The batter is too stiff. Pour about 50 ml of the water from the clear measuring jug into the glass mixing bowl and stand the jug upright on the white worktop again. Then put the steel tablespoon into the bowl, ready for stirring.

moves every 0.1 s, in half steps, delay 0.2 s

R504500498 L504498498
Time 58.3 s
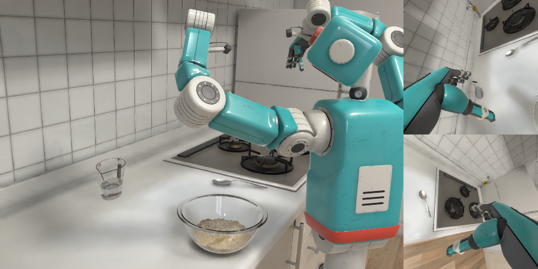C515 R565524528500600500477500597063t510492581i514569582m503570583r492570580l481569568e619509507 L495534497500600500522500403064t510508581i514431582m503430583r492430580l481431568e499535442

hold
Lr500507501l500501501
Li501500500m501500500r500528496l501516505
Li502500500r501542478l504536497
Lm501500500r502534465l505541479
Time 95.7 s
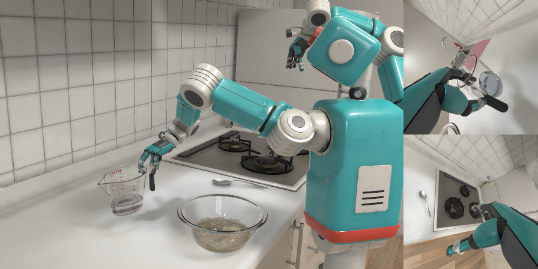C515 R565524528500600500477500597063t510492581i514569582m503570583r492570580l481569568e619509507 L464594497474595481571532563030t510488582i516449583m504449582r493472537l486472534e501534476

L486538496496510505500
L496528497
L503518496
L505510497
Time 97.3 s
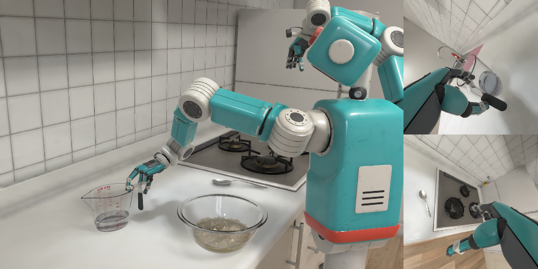C515 R565524528500600500477500597063t510492581i514569582m503570583r492570580l481569568e619509507 L460604496470593480575536555046t510496582i516441583m505441582r493472538l486473535e500540480

L504486498t500499500r500500503l500500502
L505474497t500499500
L507456501i500501500
L508444502r500500501l501500501
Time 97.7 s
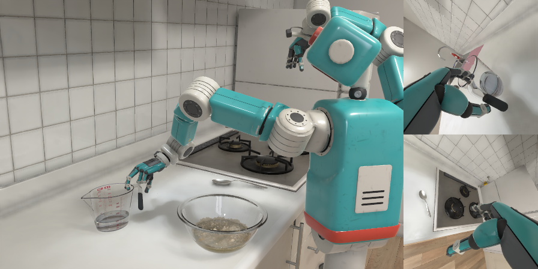C515 R565524528500600500477500597063t510492581i514569582m503570583r492570580l481569568e619509507 L460603496470593480575536555049t510498582i516440583m504440582r493473542l485474538e500540479

L507450501
L506464499
L504480498
hold
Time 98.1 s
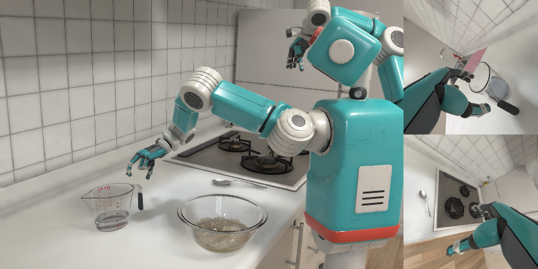C515 R565524528500600500477500597063t510492581i514569582m503570583r492570580l481569568e619509507 L461593497470593480575536555048t510498582i516441583m504440582r493473543l486474539e501533476

hold
L504498498
hold
hold
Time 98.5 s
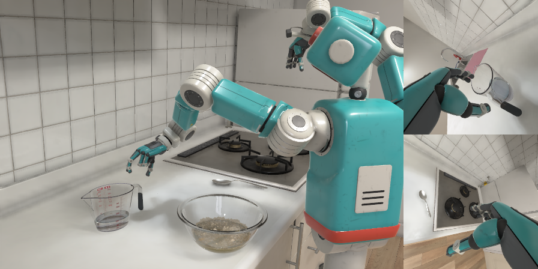C515 R565524528500600500477500597063t510492581i514569582m503570583r492570580l481569568e619509507 L461592497470593480575536555048t510498582i516441583m504440582r493473543l486474539e501533475

R504498498
R503488496e493498508 L504488498e501492506
R504474495e491488514 L504472498e506474511
R504458495e491476514 L503456496e508458511
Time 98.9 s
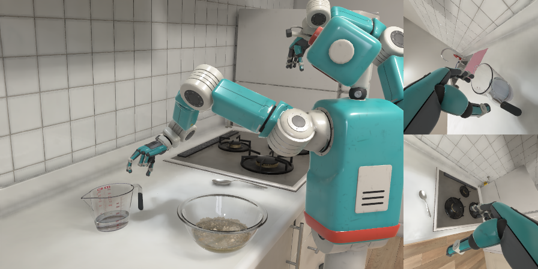C515 R565524528501600500477500597063t510492581i514569582m503570583r492570580l481569568e619509506 L461592497470593480575536555048t510498582i516441583m504440582r493473543l486474539e501533476

R504448498e489468508 L503446496e510448511
R504448498e488464507 L503444496e509450509
R504454498e492466506 L504452498e507456510
R504458498e492466506 L504456498e506460511
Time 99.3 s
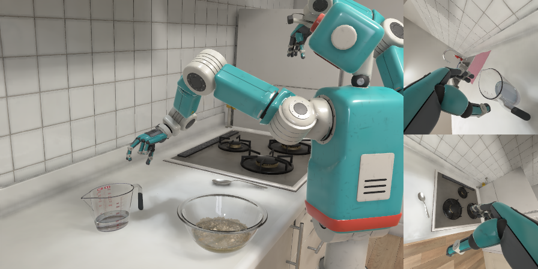C515 R565515528500600500477500597063t510492581i514569582m503570583r492570580l481569568e618504508 L461582497470593480575536555048t510498582i516441583m504440582r493473543l486474539e503524476

R504458498e494466506 L504456498e506460511
R504464498e496468509 L504464498e505464513
R504480498e497478511 L503478496e503476514
L503492496
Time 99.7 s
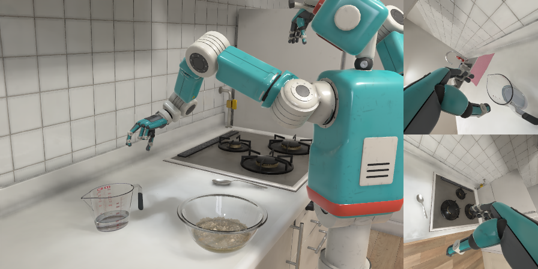C515 R565506528500600500477500597063t510492581i514569582m503570583r492570580l481569568e617496509 L461573497470593480575536555048t510498582i516441583m504440582r493473543l486474539e504514477

hold
hold
hold
hold
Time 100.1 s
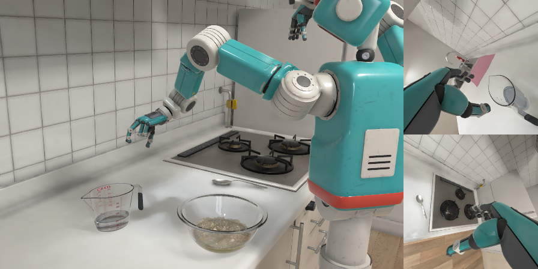C515 R565504528500600500477500597063t510492581i514569582m503570583r492570580l481569568e617493511 L461572497470593480575536555048t510498582i516441583m504440582r493473543l486474539e504511479

L504498495502498499500
L504504491509492495500
L505514484523482488500e492502484
L507526476542470480500e487500471
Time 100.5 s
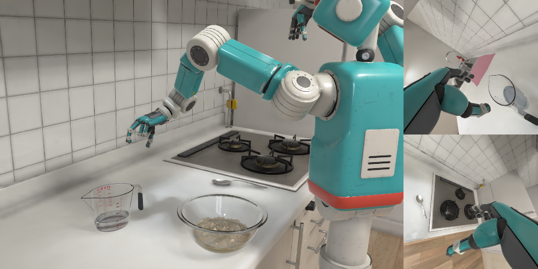C515 R565504528500600500477500597063t510492581i514569582m503570583r492570580l481569568e617493510 L461572497471594480575535556048t510498582i516441583m504440582r493473543l486474539e504511479

L514536475558458474500e481504456
L524546481574444465500e475512441
L534554496589428458500e473522433
L544554515599414452500e475534427
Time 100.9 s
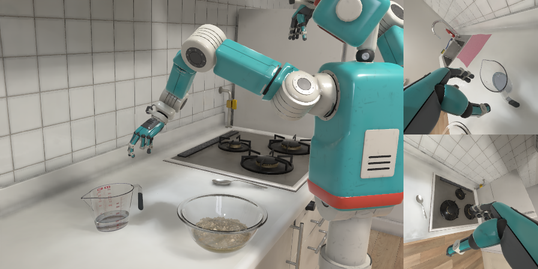C515 R565504528500600500477500597063t510492581i514569582m503570583r492570580l481569568e617493510 L463579493488599508561501580048t510498582i516441583m504440582r493473543l486474539e501511472

L551548541607400446500e477550426
L552538565610386435500e481566431
L548524583607376425500e486584444
L546516596598372412500e493600461
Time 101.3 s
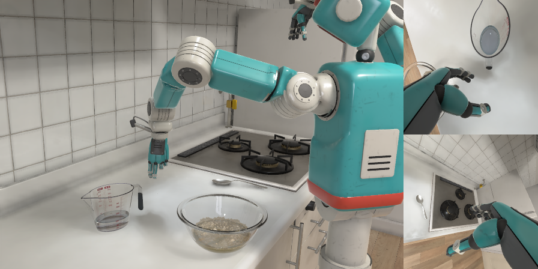C515 R565504528500600500477500597063t510492581i514569582m503570583r492570580l481569568e617493510 L472590501493571570491429570048t510498582i516441583m504440582r493473543l486474539e496517456

L549510601587372400500e501610484
L553512601570376388500e508610507
L570516603552388380500
L593518603533404378500
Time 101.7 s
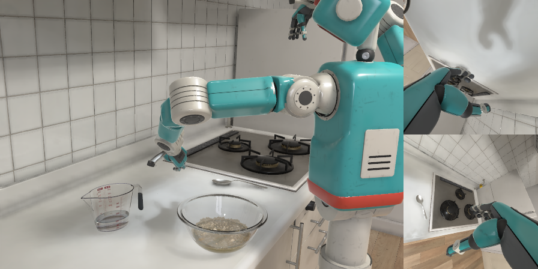C515 R565504528500600500477500597063t510492581i514569582m503570583r492570580l481569568e617493511 L480592521449535579420447472048t510498582i516441583m505440582r493473543l486474539e495536448

L614516596514420382500
L636510586498440390500e532554587
L651502572487456403500e536536590
L653492555479470418500e537520587
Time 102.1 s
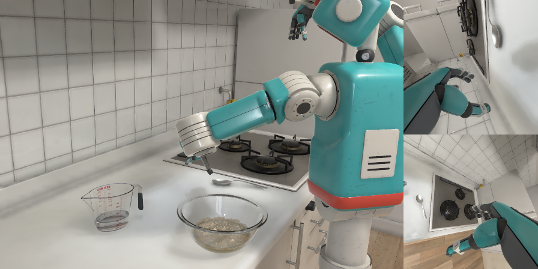C515 R565504529500600500477500597063t510492581i514569582m503570583r492570580l481569568e617493510 L504598544455575548453525415048t510498582i516441583m505440582r493473543l486474539e501558463

L643484535474482434500e535508579
L626480519472492451500e532498569
L603480507475496466500e529494555
L576484498481498476500e523494540
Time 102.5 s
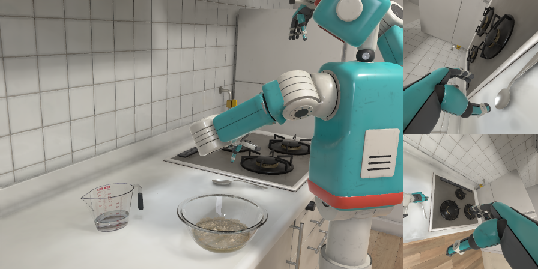C515 R565504528500600500477500597063t510492581i514569582m503570583r492570580l481569568e617493510 L532596552489595530479527406048t510498582i516441583m505440582r493473543l486474539e506561476

L547488495486500487500e514494527
L521494498
hold
hold
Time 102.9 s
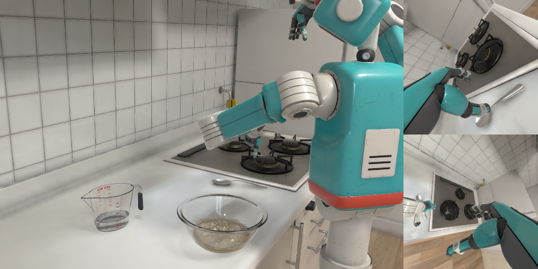C515 R565504528500600500477500597063t510492581i514569582m503570583r492570580l481569568e617493510 L546594552503599517484517403048t510498582i516441583m505440582r493473543l486474539e511559484

L504508498t500499500i500501500m500501500r500501501
L506520499t500494500i499503500m500503500r500501500
L510536502500502500500t500497500i500503500m500504500
L514552504t500493500i500503500
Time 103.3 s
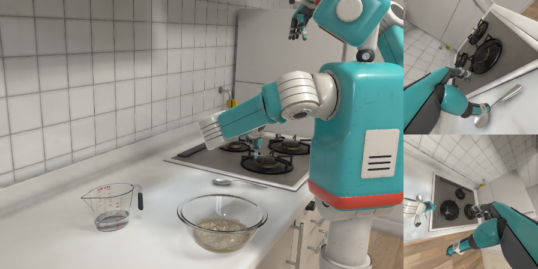C515 R565504528500600500477500597063t510492581i514569582m503570583r492570580l481569568e617493510 L546595553503599517483517403047t510497582i516441583m504441582r493473544l486474539e511560485

L516562505t500497500i500504500m500504500
L518566504500502500500t500494500
L515564503t500497500i500504500m500504500
L514560504503502501500t500495500m500502500
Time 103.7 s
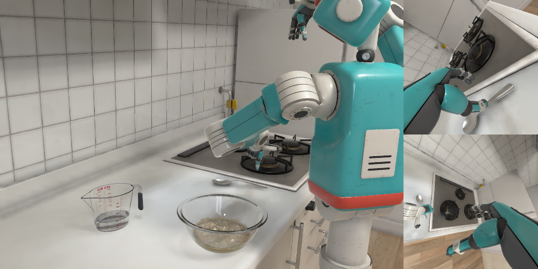C515 R565504528500600500477500597063t510492581i514569582m503570583r492570580l481569568e617493510 L549608554503599517482517403035t510490582i516446583m504446582r493474543l486474539e517566486

L513550502t501489498i500506499m500506499r500499499l500500499
L509538500t500499500i500501500m500501500r500499500l500500501
L504528498t500494499i500505500m500504500l500501500
L501522497t499505501i500500501m500500501r500500501l500500501
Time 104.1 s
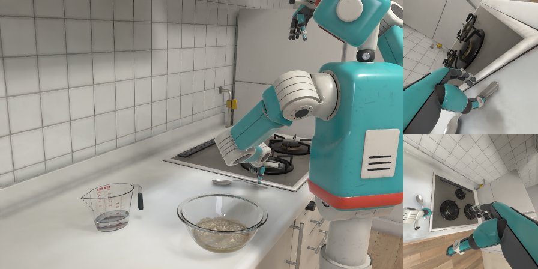C515 R565504528500600500477500597063t510492581i514569582m503570583r492570580l481569568e617493510 L551618555503598518481518403023t510483581i516451582m504450582r493473543l486474538e522569486

L501514497
L503508496i500498500
Lt500504500
hold
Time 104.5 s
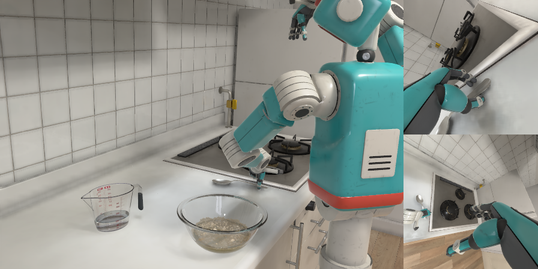C515 R565504528500600500477500597063t510492581i514569582m503570583r492570580l481569568e617493510 L551622555503598518481518403024t509484582i516451583m504451583r493473544l486474539e525571487

L502504499t501498501i500506500m500505500
Li500506500
Li500506500m500506500
L502504499500500500500t501496501i500506500m500506500
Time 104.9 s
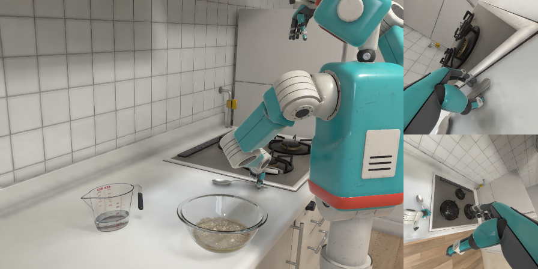C515 R565504528500600500477500597063t510492581i514569582m503570583r492570580l481569568e616493510 L551623555503598518481518403021t509484582i516453583m504453583r493473544l486474540e525571487

Lt501496500i500506500m500506500
Lt501495500i500506500m500506500
Lt501493500i500506500m500506500
Lt501492499i500506499m500501499
